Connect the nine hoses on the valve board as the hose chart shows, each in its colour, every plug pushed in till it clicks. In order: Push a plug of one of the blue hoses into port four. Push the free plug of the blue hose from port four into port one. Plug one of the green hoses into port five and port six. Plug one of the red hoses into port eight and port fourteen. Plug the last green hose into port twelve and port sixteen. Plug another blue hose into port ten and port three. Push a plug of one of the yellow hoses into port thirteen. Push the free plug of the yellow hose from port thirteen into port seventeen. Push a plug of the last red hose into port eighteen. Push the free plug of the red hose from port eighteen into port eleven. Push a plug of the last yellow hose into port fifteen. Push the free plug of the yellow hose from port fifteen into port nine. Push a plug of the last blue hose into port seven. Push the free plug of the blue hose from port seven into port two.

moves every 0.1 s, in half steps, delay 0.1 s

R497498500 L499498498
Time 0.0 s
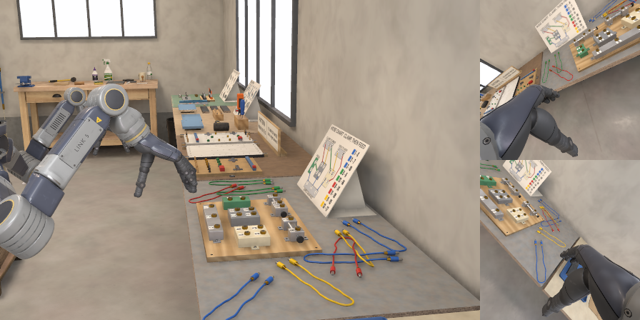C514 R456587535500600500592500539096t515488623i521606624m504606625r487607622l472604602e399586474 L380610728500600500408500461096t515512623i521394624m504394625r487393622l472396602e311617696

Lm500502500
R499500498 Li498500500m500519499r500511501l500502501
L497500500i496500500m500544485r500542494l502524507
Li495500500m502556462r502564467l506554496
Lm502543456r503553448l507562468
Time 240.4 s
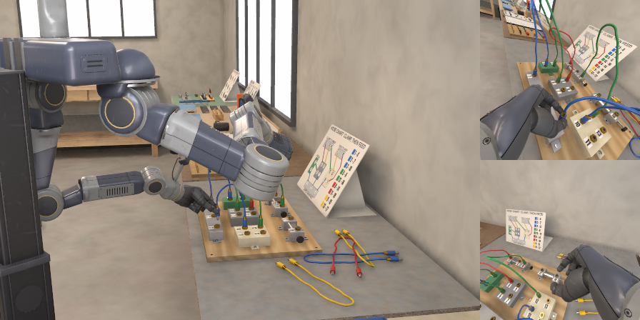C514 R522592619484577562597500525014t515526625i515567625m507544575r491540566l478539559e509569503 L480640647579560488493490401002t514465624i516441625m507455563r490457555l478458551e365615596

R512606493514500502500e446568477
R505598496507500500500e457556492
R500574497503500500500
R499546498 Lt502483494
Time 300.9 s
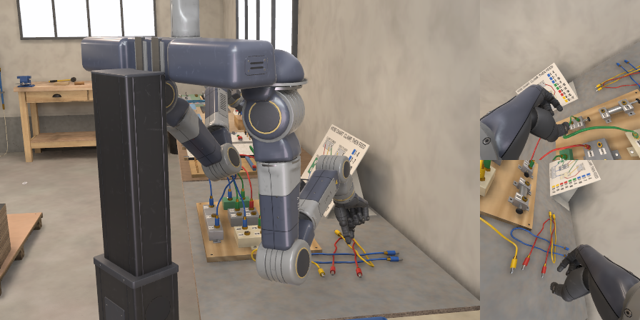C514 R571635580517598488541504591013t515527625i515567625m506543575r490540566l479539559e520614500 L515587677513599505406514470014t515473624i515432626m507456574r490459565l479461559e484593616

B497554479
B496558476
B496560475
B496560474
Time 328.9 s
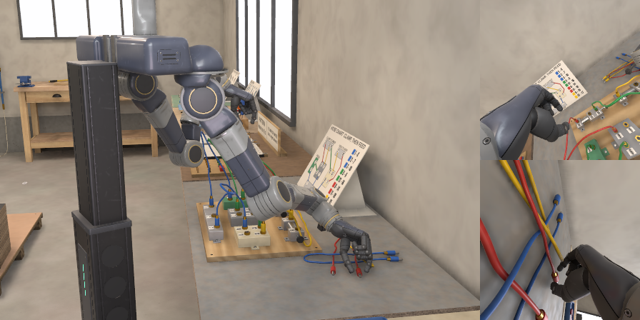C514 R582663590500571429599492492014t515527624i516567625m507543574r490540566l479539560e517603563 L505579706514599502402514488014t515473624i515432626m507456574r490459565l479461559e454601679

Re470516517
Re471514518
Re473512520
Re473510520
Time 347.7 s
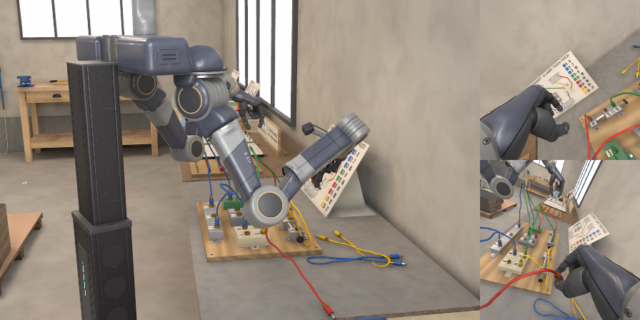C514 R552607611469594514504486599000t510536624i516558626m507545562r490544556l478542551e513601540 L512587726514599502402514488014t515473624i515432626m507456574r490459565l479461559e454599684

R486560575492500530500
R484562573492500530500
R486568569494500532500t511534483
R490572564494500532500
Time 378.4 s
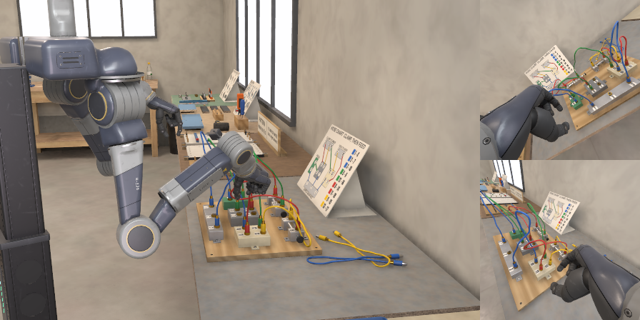C514 R502611599474588540574492566014t515526624i515567625m506544573r490541566l478539560e443612526 L440590706514599502402514487014t515473624i515432626m507456574r490459565l479461559e398604662

R511506467517464513500
R506506481510478507500
R501504492505490504500
hold
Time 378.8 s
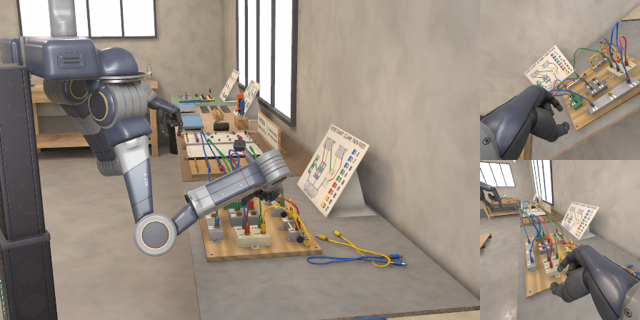C514 R505612589451577541550486585014t515526624i515567625m506543574r490541566l478539560e453608520 L440590706514599502402514487014t515473624i515432626m507456574r490459565l479461559e398604662

hold
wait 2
R497500500
R496500501
R494502502
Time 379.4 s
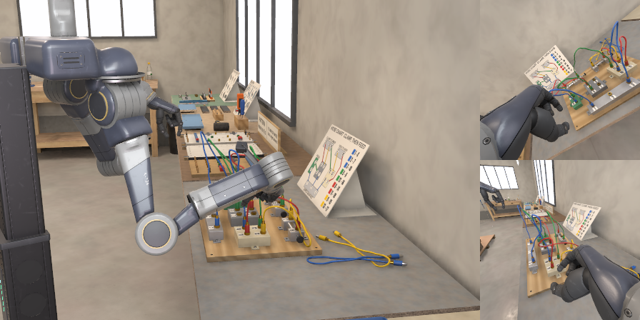C514 R505612589450576541550486586014t515526624i515567625m506544574r490541566l478539560e453608519 L440590706514599502402514487014t515473624i515432626m507456574r490459565l479461559e398604662

hold
hold
hold
B501499499
B505494497
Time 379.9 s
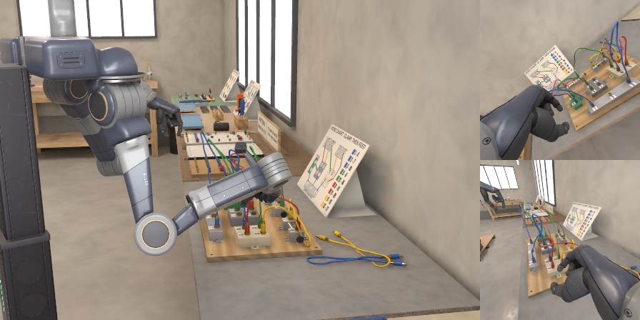C514 R504612590450576541550486586014t515526624i515567625m506544574r490541566l478539560e453608520 L440590706514599502402514487014t515473624i515432626m507456574r490459565l479461559e398604662

B512486494
B519478490
R508504494501498502500 B525471487
B530464484
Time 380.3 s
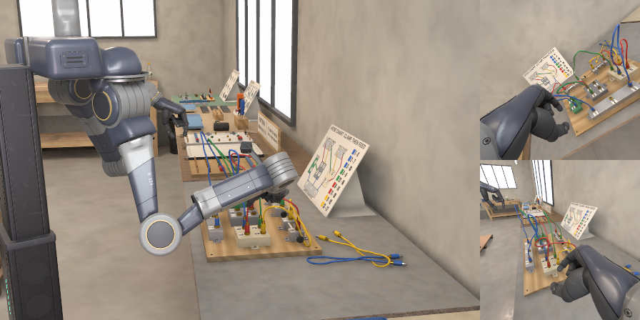C514 R510612586451576542551486585014t515526624i515567625m506544574r490541566l478539560e459608516 L448590704515599501402515489014t515473624i515432626m507456574r490459565l479461559e407604659

B535458481
B538454479
R498498497 B540452478
B542450478
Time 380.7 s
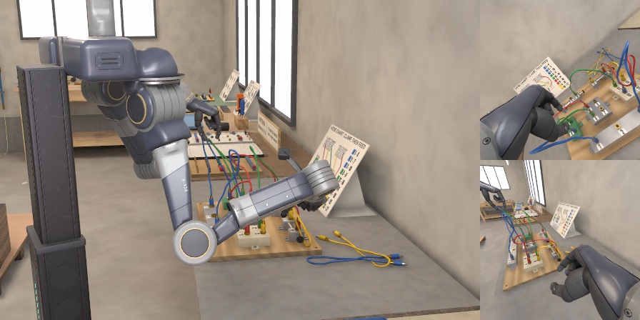C514 R534612571453576545555486582014t515526624i515567625m506544574r490541566l478539560e478608505 L479590692514599501401514495014t515473624i515432626m507456574r490459565l479461559e434604651

B542450477
B541451478
B539454479
B536457481
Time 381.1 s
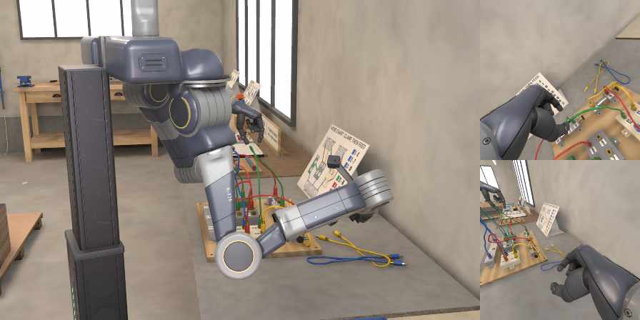C514 R561612551456576548561486578014t515526624i515567625m506544574r490541566l478539560e500608489 L514590676514599500401514502014t515473624i515432626m507456574r490459565l479461559e466604638

B531462482
B526469485
B521476489
B514483493
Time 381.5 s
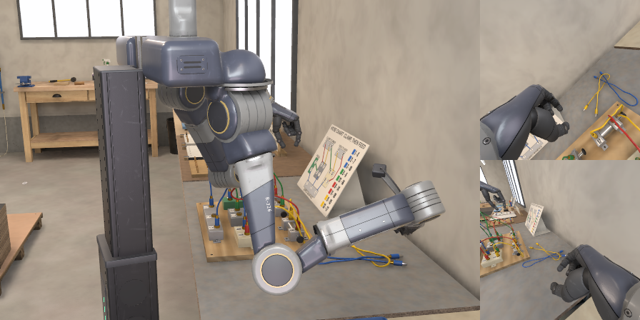C514 R581613534458576551565486575014t515526624i515567625m506544574r490541566l478539560e516608476 L541590661514599499401514507014t515473624i515432626m507456574r490459565l479461559e491604627

B507491496
hold
hold
hold
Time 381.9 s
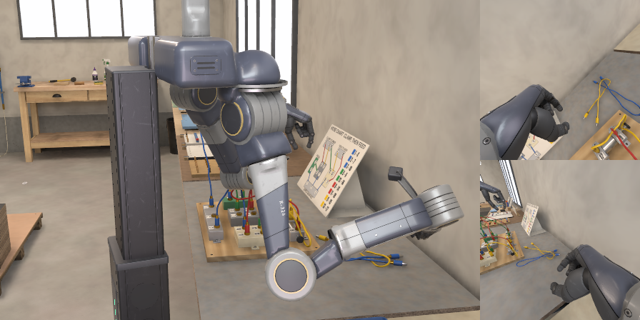C514 R586612529459576551566486574014t515526624i515567625m506544574r490541566l478539560e520608473 L548590657514599499401514509014t515473624i515432626m507456574r490459565l479461559e497604623

hold
hold
hold
hold
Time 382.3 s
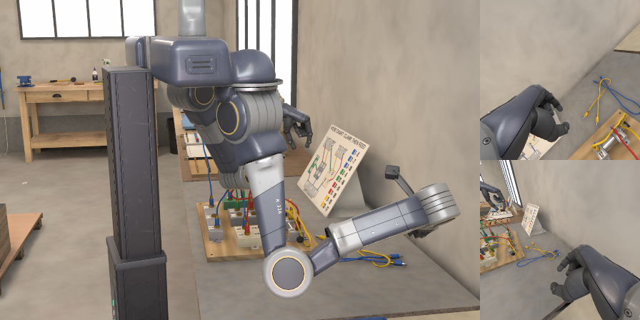C514 R585612530459576551566486574014t515526624i515567625m506544574r490541566l478539560e520608473 L547590658514599499401514509014t515473624i515432626m507456574r490459565l479461559e497604623

hold
hold
hold
R502498503 L512508493502498499500
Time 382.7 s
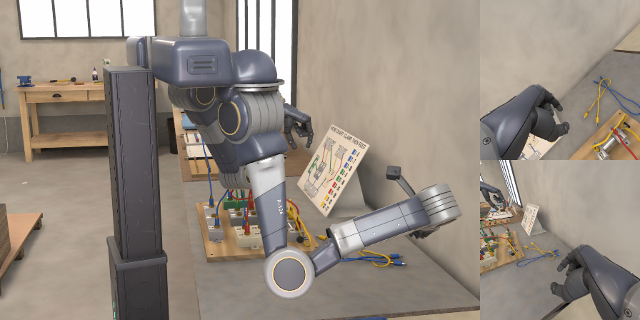C514 R585612530459576551566486574014t515526624i515567625m506544574r490541566l478539560e520608473 L547590657514599499401514509014t515473624i515432626m507456574r490459565l479461559e497604623

R506498505 L528516484504494499500
R506498505 L541524475512484503500
R505498504 L548528470522470503500
R501498502 L543534471534458505500
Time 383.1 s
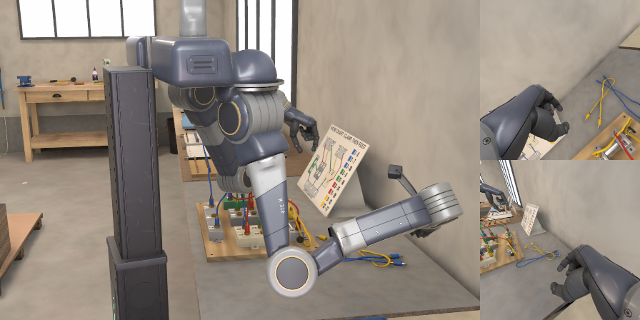C514 R587612531459576551566486574014t515527624i515567625m506544574r490541566l478539560e522608472 L553593655513599504401513503014t515473624i515432626m507456574r490459565l479461559e496606619

L535542474540452508500
R497498500 L532560476541448512500
L532580479541448515500
L530598483537452517500
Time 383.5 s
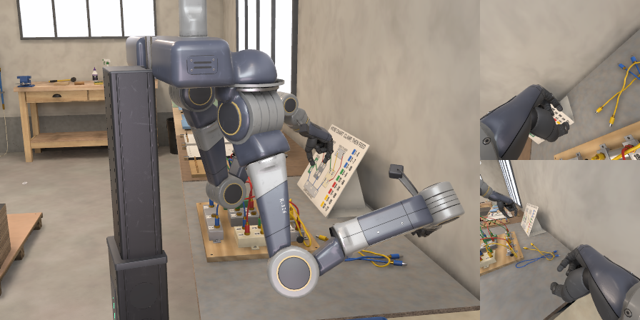C514 R587612531459576551566486574014t515526624i515567625m506544574r490541566l478539560e522607472 L561603650500594533405510471014t515473624i515432626m507456574r490459565l479461559e487612606

L525612487533456518500
L518620491527462517500
L512622496523466515500
L508618497518472514500
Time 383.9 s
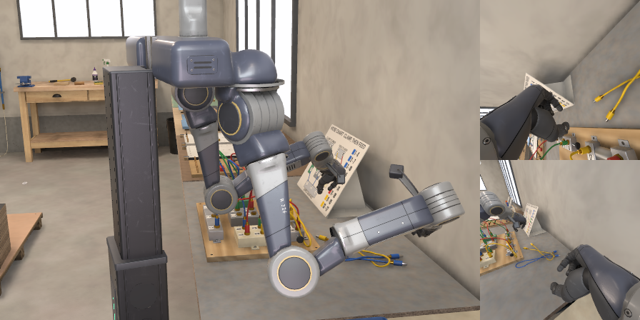C514 R587612531459576551566486574014t515526624i515567625m506544574r490541566l478539560e522607472 L567627648473582551418508444014t515473624i515432626m507456574r490459565l479461559e485613602

L503610498515476514500
L500586500510482510500
L500558500505488506500
L498528501
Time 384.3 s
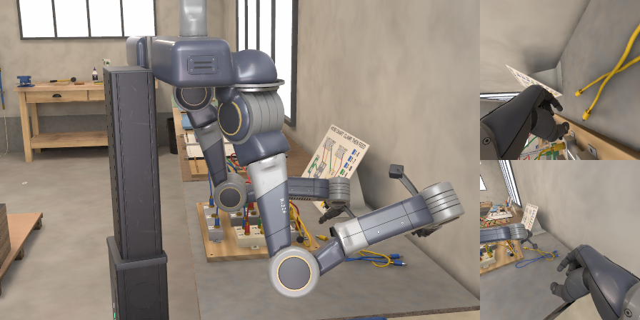C514 R587612531459576551566486574014t515526624i515567625m506544574r490541566l478539560e522607472 L567650647455572554429508430014t515473624i515432626m507456574r490459565l479461559e492611602

hold
hold
L497498500500500500500
hold
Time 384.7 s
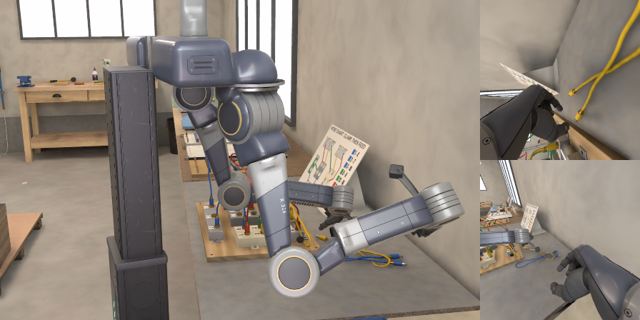C514 R587612531459576551566486574014t515526624i515567625m506544574r490541566l478539560e522608472 L567654647453571553430508429014t515473624i515432626m507456574r490459565l479461559e494610602

hold
hold
hold
L497500502
R498496501
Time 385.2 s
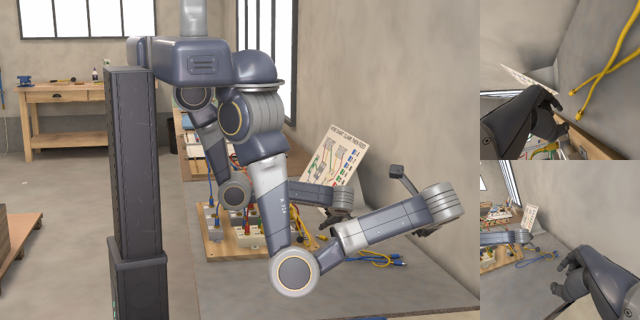C514 R587612531459576551566486574014t515526624i515567625m506544574r490541566l478539560e522607472 L568654647453570553430508429014t515473624i515432626m507456574r490459565l479461559e495610602

L498500501
hold
hold
hold
L497520502
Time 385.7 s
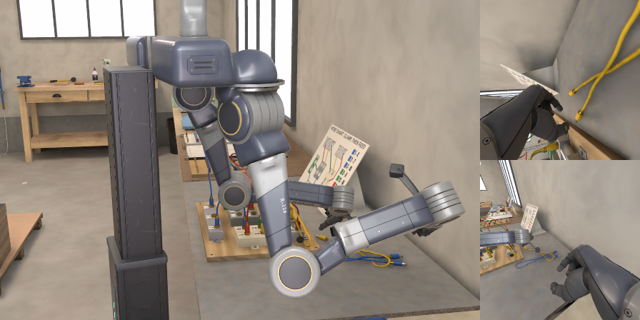C514 R587612531459576551566486574014t515526624i515567625m506544574r490541566l478539560e523607472 L568654648453570553430508429014t515473624i515432626m507456574r490459565l479461559e495610602

L495540504
L497544502
L498538501t500496500i500504500
L497532500t500495500i500505500
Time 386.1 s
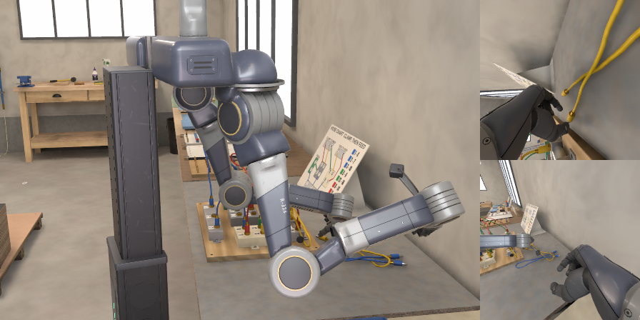C514 R587612531459576551566486574014t515526624i515567625m506544574r490541566l478539560e523607472 L567661648453570553431508428014t515473624i515432626m507456574r490459565l479461559e496609602

L497526500i500505500
L496516501t501496500i500505500
Lt504495500i501505500
Lt504495500i501507500
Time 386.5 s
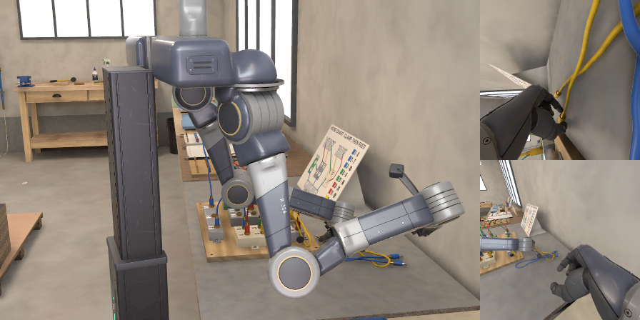C514 R587611531459576551566486574014t515526624i515567625m506544574r490541566l478539560e523607472 L568665647453570554430508429008t511470624i515436626m507456574r490459565l479461559e497609602

Lt504494500i501508499
Lt504494500i501509499
L491510502t503499500i501510499
L491500502t504492498i502512497
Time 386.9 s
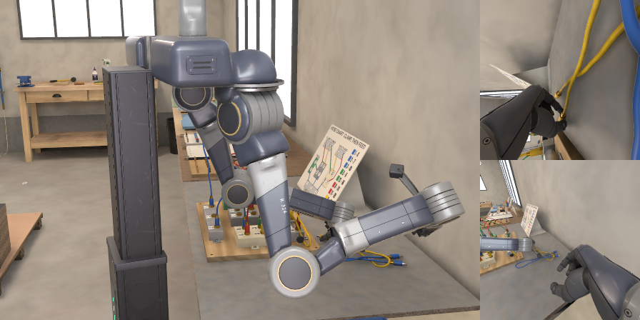C514 R587612531459576551566486574014t515526624i515567625m506544574r490541566l478539560e523607472 L568665648454570554430509429004t511466625i515439627m507456574r490459565l479461559e497609602

L491488502t505479492i504524490m500500497r500500498l500500498
L494478499500502500500t506467484i507534481r500500497
L501468494503504500500t504471488i505527487m500500497l501500497
L502452486506508501500t503480493i503519492m500500497r500500497
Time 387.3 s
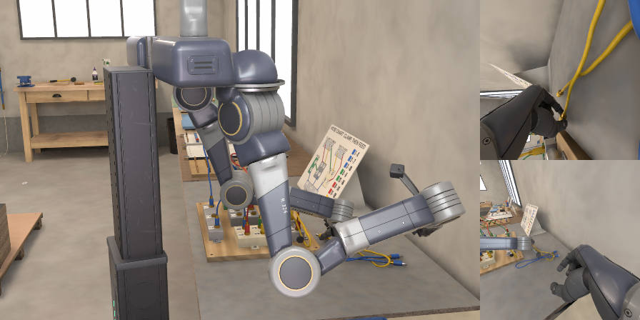C514 R588612532459576551566486574014t515526624i515567625m506544574r490541566l478539560e523607472 L568663648454570554430508429001t513466624i516443626m507456572r490459564l479461558e496609602

L506438481508510501500t504483494i503516493m500500497r500500497l501499497
L508430477511510502500m500500497
L509426476511510502500m500500497r500500497l500500498
L509426476511512502500m500500497l500500498
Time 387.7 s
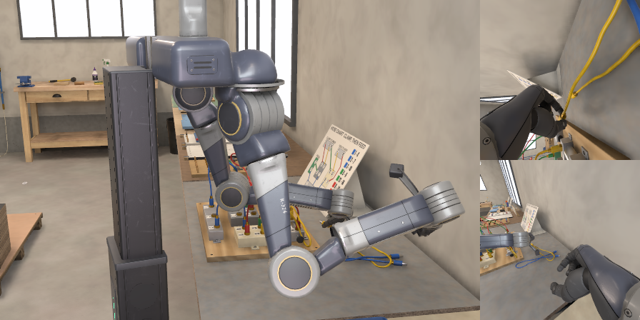C514 R587611531459576551566486574014t515526624i515567625m506544574r490541566l478539560e523607472 L569650644457566561425512435001t512465624i517442626m507456569r490459561l479460555e493610601

L511428475511512502500m500500497r500499497l500500498
L516430471511512502500
L519430469511512502500m500500497l500499498
L520432466511510502500m500499498r499499499
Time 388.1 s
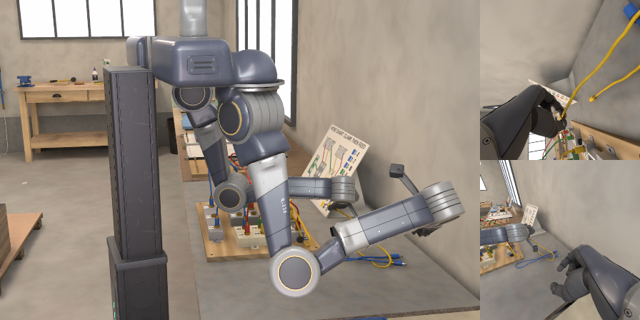C514 R587612531459576551566486574014t515526624i515567625m506544574r490541566l478539560e523607472 L573634638462560570419516443001t512465624i517441626m507456565r490459558l479460553e493610600

L520432466511510502500
L521432465511512502500
L521434465511512502500t504483494r500499499l500499499
L520434466511510502500
